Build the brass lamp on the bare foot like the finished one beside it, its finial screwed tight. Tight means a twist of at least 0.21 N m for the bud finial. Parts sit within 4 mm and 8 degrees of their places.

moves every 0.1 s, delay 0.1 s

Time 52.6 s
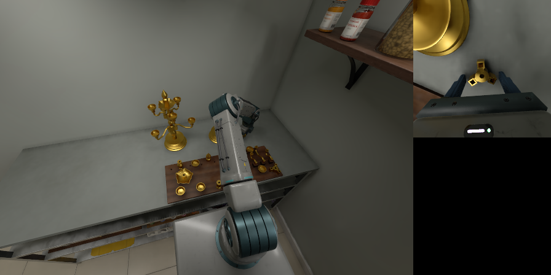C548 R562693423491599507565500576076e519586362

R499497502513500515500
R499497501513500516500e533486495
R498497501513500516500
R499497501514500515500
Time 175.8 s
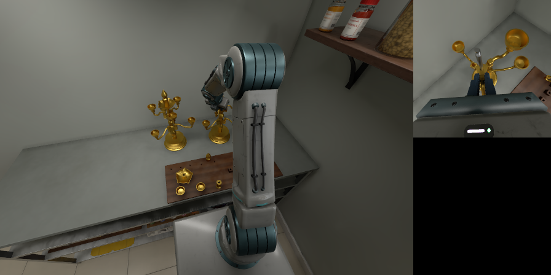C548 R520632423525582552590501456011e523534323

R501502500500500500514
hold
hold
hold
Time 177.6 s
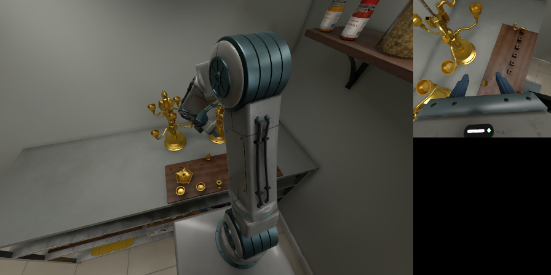C548 R507640376541587527555501416062e514526307

R487532450497527504500
R487532450498527504500
R486533451498527505500
R486533452499527505500
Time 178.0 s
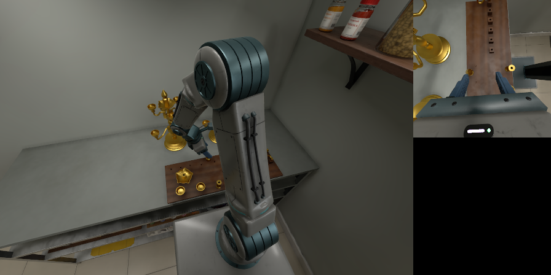C548 R501653356542590509519501402062e508529310

R487534453499526505500
R487536454500525505500
R488539458500523505500
R490541463500521504500
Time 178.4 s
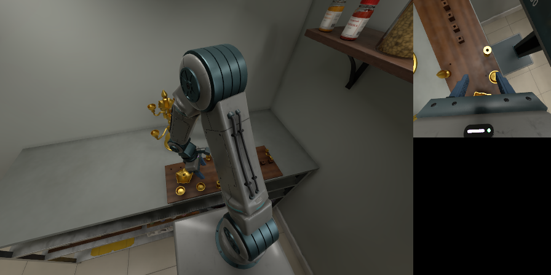C548 R496668337537593495484501401062e501534315

R493536475500515503500
R496529486500508502500
R498518495
R500510499
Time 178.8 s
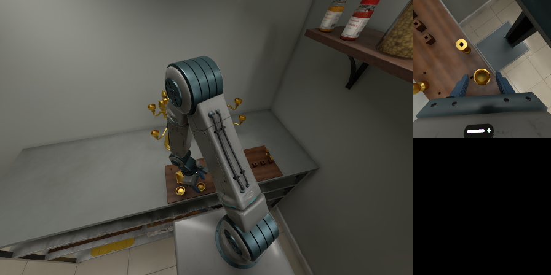C548 R494681330533594490470500405062e493541321

hold
R500501500
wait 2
R500506501
R501513502
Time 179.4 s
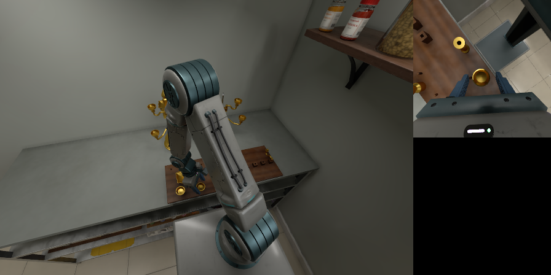C548 R494682330533594490470500405062e492542322

R501515502
R500512502
R500507501
hold
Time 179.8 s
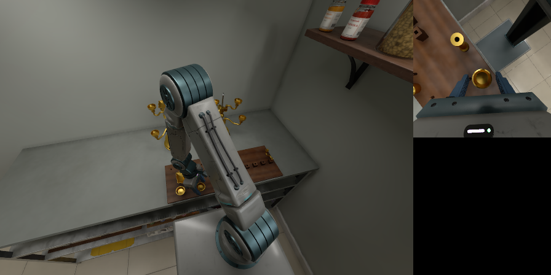C548 R494687331533594490470500405062e489546325

hold
R500500500500500500460
R500500499500500500460
R500500500500500500460
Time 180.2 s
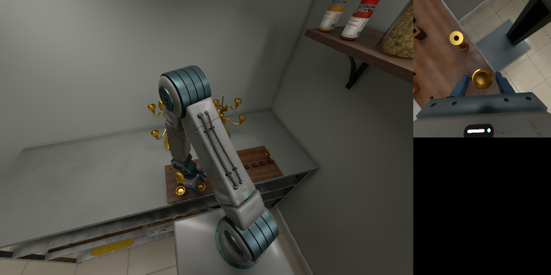C548 R494688331533594490470500405060e488546325

R501500500500500500490
R501500500500500500490
R500500500500500500490
R500500500
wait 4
R500490500
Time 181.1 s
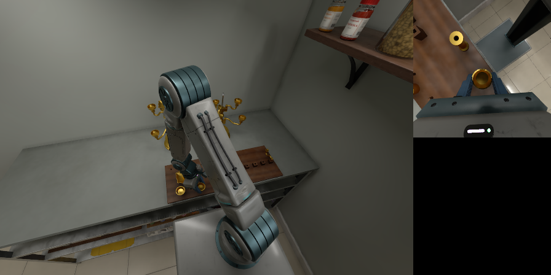C548 R494688331533594490470500405042e488546325

R500479501
R502466508
R503457516
R504454526
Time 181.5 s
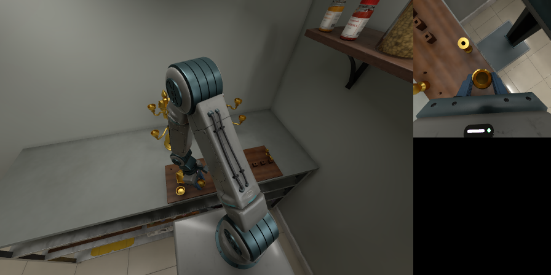C548 R494678333533594490470500405042e494540322

R505456533
R506460539
R507463543
R507465544
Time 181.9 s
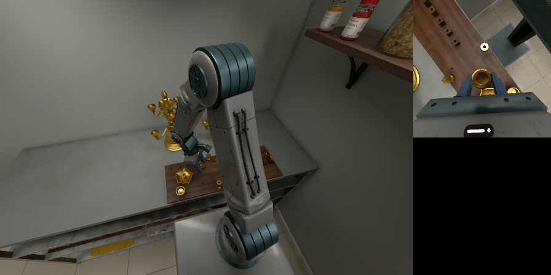C548 R496660347533594490470500405042e507532315

R507466545
R507466546
R507467546
R507467546
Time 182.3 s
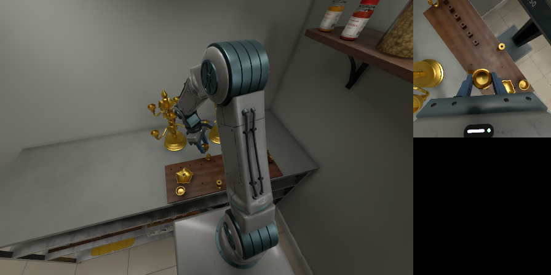C548 R500644368533594489470500405042e513531316

R507468546
R507467546
R508467545
R507467545
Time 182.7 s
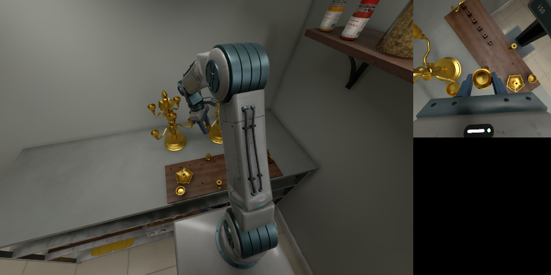C548 R503630387533594489470500405042e514534321

R507468545
R507471545
R507476542
R505489533
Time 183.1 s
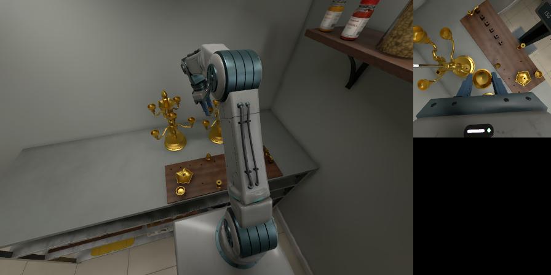C548 R506618405533594489470500405042e515540330

R504502523
R502508512
R501506504
R500503500
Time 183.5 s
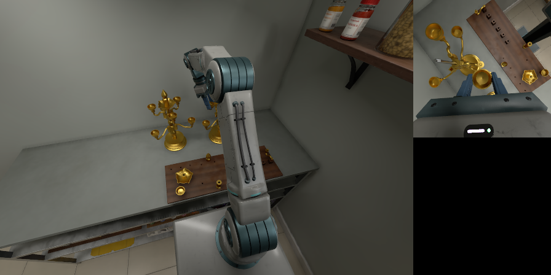C548 R507619411533594489470500405042e514545335

hold
hold
hold
R507500498
R515501496
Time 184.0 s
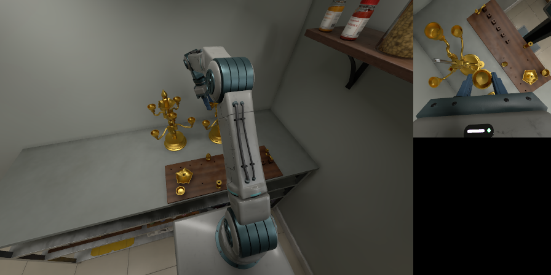C548 R507620411533594490470500405042e514544335

R520503495
R520504495
R513506497
R505507498
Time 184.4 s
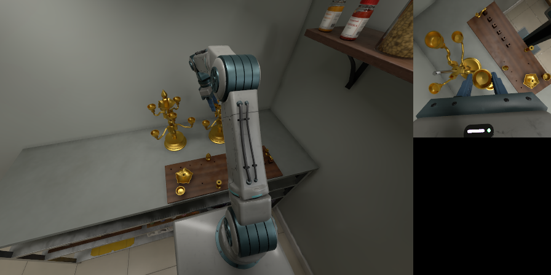C548 R514621409533594490470500405042e518542333

R501507499
R500507500
hold
hold
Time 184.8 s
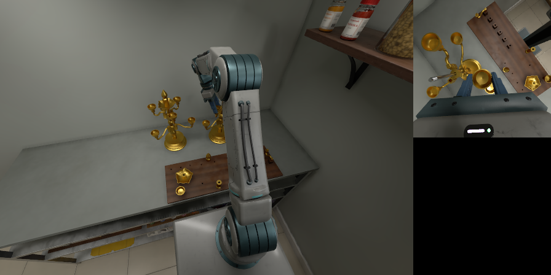C548 R515624409533594490470500405042e518542334

hold
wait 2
R500502500
R501504500
R507503497
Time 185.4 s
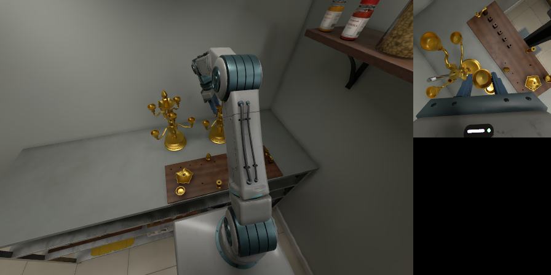C548 R515625409533594490470500405042e518543334

R514501495
R521500495
R523500496
R524500499
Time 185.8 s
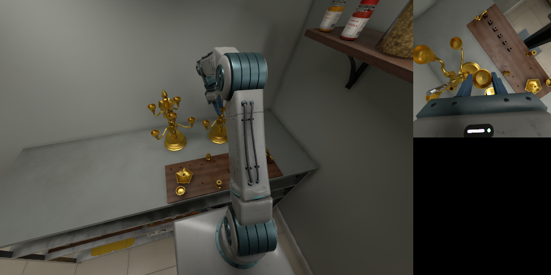C548 R521625407533594490470500405042e520541333

R524500502
R523500504
R522501507
R519501509
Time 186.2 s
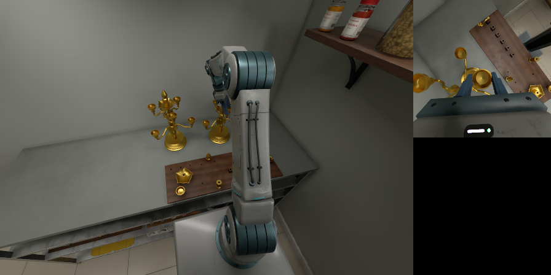C548 R531625408533594489470500405042e524540332

R516501509500500501514
R509500506
hold
hold
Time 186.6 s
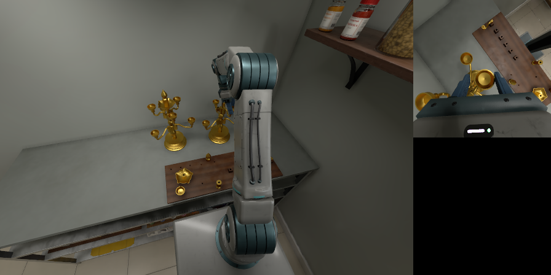C548 R536625410532594489470499405056e526541334

hold
hold
R497491501
R496483500500502499500
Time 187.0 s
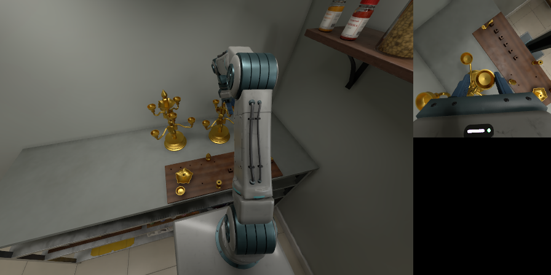C548 R535624411532594489470500405056e526541333

R509487491499512496500
R526500480498522494500
R538514473496528493500
R542522470495529493500
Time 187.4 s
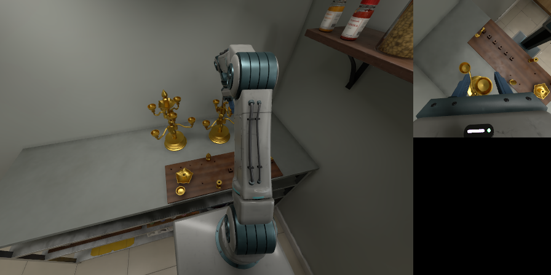C548 R542622405535592481451500413056e526541333

R542527471494528494500
R541529471494527495500
R541530472494525495500
R540531473494523496474
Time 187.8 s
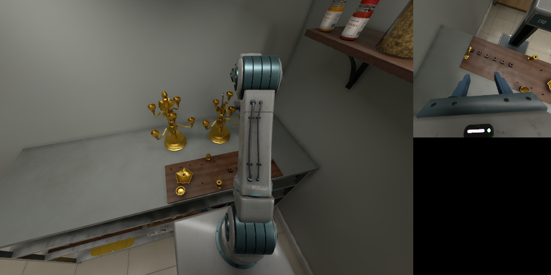C548 R559633393530587461421500439056e531544336

R539532475495520497500
R539533476496518498500
R538535477497515498500
R537537478497511499500
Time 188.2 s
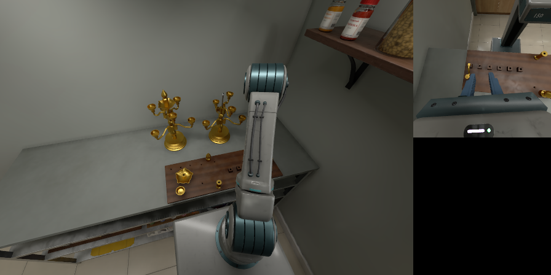C548 R577648382520582447406500465030e541552343

R536540480498508499500
R534542482498506499500
R529545485499504499500
R524546487499503500500
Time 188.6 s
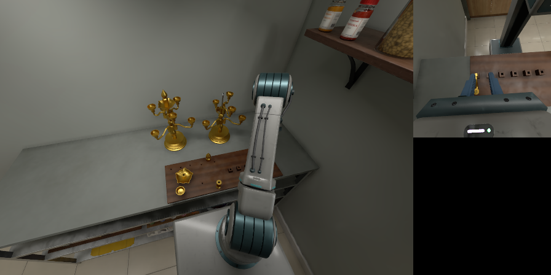C548 R591666374515580442403500475030e549562349

R515539492
R508529496
R502517499
R500509500
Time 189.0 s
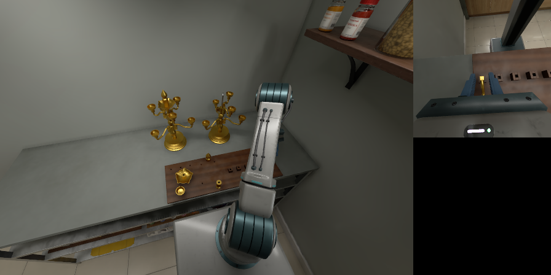C548 R595679372514580442403500476030e553570353

hold
R500501500
hold
hold
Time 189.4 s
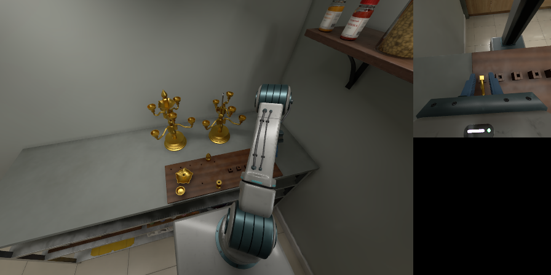C548 R595680372514580442403500476030e553570353

R501506499
R501512498
R501515498
R501512500
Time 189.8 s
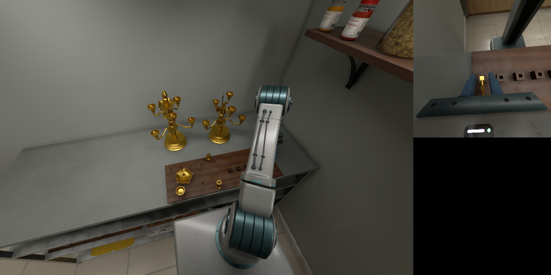C548 R595683371514580442403500476030e554573354

R500507500
R500502500
hold
R500500500500500500470
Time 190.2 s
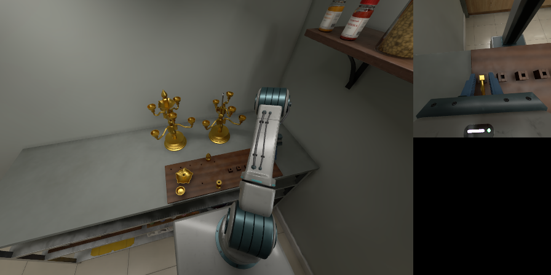C548 R595685371514580442403500476030e554574355

hold
hold
R500500500
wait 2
R500491500
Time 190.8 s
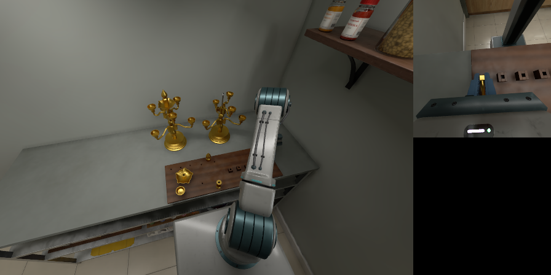C548 R596685371514580442403500476011e554574355

R499480500
R497467501500499500500
R493460501500498500500
R484454502500494500500
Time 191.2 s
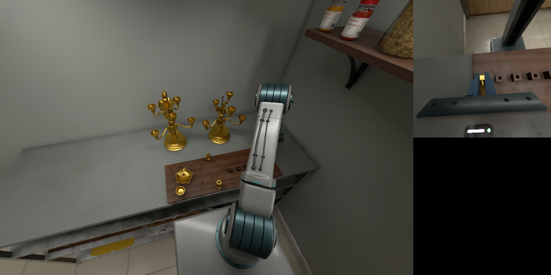C548 R594674372515580442403500474011e552566351

R475452502500490500500
R468453504500487500500
R465455504500486500500
R463458504500485500500
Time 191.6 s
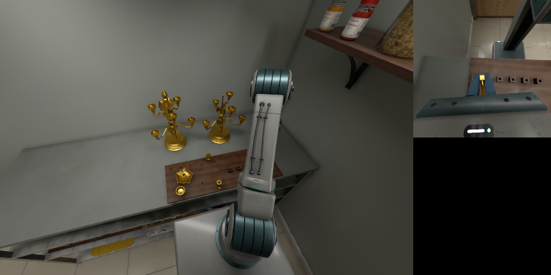C548 R582655373524580446409500459011e542551342

R461459504500484500500
R459461505500484500500
R459462506500484500500
R458464509500483500500
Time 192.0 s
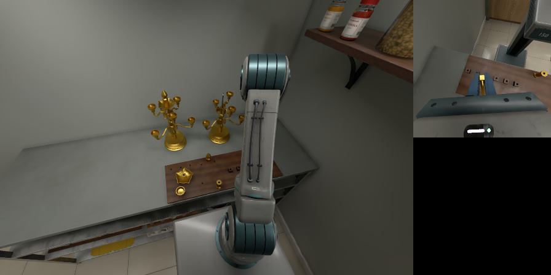C548 R568640375535581452419500441011e533542334

R457464511500482501500
R457466515500482501500
R457469518500481500500
R456473523500481500500
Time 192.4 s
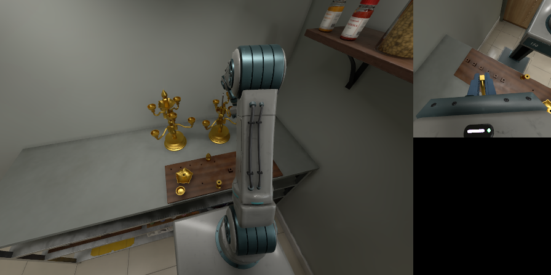C548 R550626380545581463436500423011e525535326

R456477527500481500500
R457482533500480501500
R459488538500480501500
R463495544501481500500
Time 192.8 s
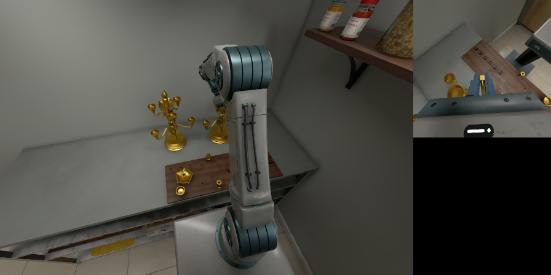C548 R532617392553581477461500408011e519535325

R465502547501482500500
R468506548500483501500
R470507549500483501500
R473508548501484501500
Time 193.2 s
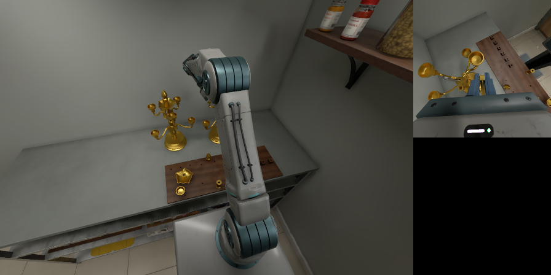C548 R516618413557582492488499401011e510547337

R477510544501485500500
R490514531501489500500
R504516518501494500500
R509513508
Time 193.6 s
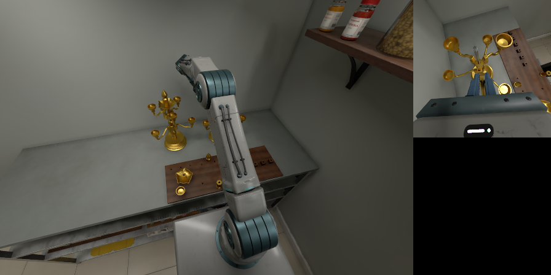C548 R511623427558582502503500400011e507556344

R505508502500499500500
R500504500
hold
hold
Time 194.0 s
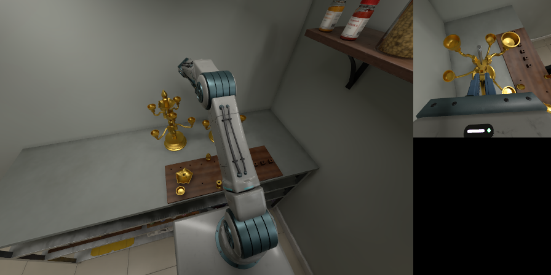C548 R512625427558582503504500400011e507557345

hold
R508501500500502501500
R515502501500504501500
R516504501500504500500
